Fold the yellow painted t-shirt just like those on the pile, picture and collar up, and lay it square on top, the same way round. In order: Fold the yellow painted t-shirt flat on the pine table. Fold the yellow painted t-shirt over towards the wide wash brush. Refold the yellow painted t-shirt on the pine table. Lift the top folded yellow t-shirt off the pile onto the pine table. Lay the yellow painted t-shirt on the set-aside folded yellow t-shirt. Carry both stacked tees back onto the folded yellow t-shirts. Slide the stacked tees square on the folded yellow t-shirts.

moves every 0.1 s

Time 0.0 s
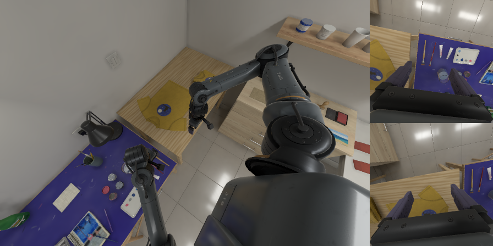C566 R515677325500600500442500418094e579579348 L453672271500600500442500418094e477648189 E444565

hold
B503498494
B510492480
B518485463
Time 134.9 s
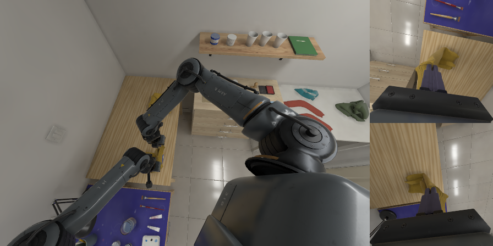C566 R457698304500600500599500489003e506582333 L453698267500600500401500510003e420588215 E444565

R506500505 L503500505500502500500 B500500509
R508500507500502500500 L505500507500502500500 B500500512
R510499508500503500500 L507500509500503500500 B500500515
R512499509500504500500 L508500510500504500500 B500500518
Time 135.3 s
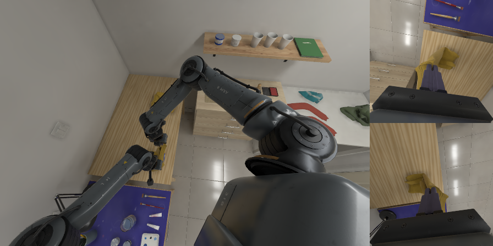C566 R461698306500600500599500486003e510581336 L456698270500600500401500514003e423589218 E444565

R513500510500504500500 L508500510500504500500 B500500520
R514500509500504500500 L509499510500504500500 B500500521
R515500509500504500500 L509500511500504500500 B500500521
R514500510500504500500 L509500511500504500500 B500500520
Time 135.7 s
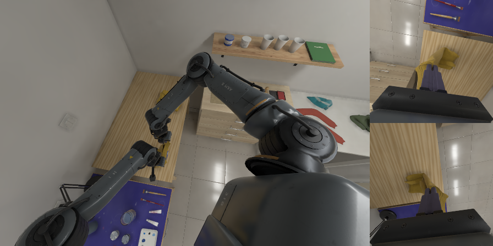C566 R467698310500600500598500480003e516581339 L460698275500600500402500521003e426589222 E444565

R513500509500504500500 L508500509500503500500e509496511 B500500519
R512500507500503500500 L508500508500503500500e508497509 B500500518
R511500506500503500500 L507500507500503500500 B500500515
R509500505 L506500506500502500500 B500500512
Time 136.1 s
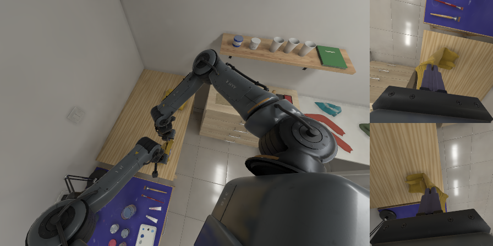C566 R472698313500600500597500475003e521581342 L463698278500600500403500525003e430589225 E444565

R506500504500501500500 L504499504 B500500509
R503500502500501500500 L502500502500501500500 B500500505
hold
hold
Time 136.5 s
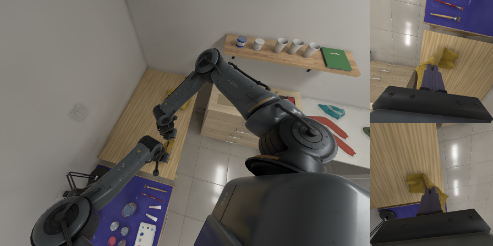C566 R474698315500600500596500473003e523581343 L464698279500600500404500527003e431589227 E444565

hold
hold
hold
R491490502 L491490502
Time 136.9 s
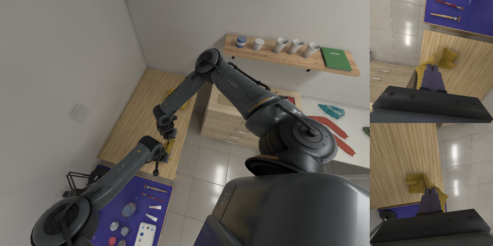C566 R474698315500600500596500473003e523581343 L464698279500600500404500527003e431589227 E444565

R482480505 L481480504
R474473508 L473473507500500501500
R472470507501500501500 L472471507500500502500
R469468508501500502500 L469469508500500503500
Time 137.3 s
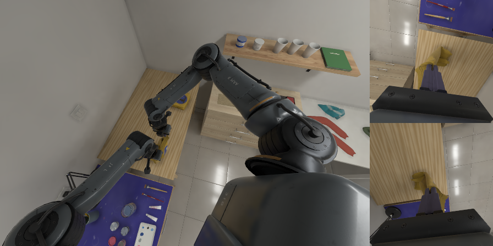C566 R466689317499600500596501473003e520575342 L456689282499600500404499527003e427581225 E444565

R468468509501500502500 L468467508501500502500
R467468509501500503500e489481495 L468467509501500503500e493473495
R467468508501499504500e489480495 L468468508501500504500
R468468509501499505500 L468469509501500505500
